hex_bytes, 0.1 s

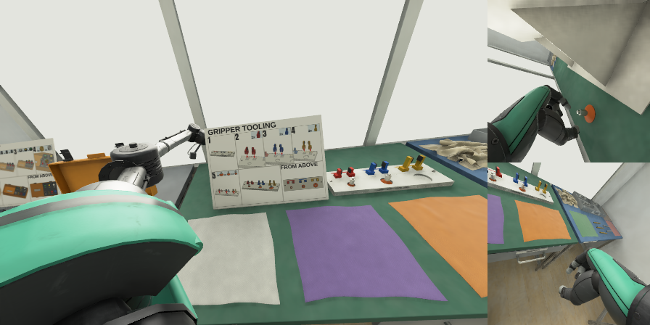R 440 289 -64, 1 100 0, 75 0 66, 15, tips 15 26 124, 15 69 125, 6 43 74, -10 41 66, -21 39 60. L -100 392 687, 29 87 41, -94 16 31, 22, tips 15 -21 124, 15 -73 126, 6 -43 74, -10 -40 66, -22 -39 59. Base. Head 49 26. Camera 1279, -7 53 85, 99 13 0

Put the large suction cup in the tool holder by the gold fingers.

800800800800800800D788008008008008008008008008008008008008008008007FD7DD81D8097F1814C50800800800800800800800800800800800800800800800800800800800800
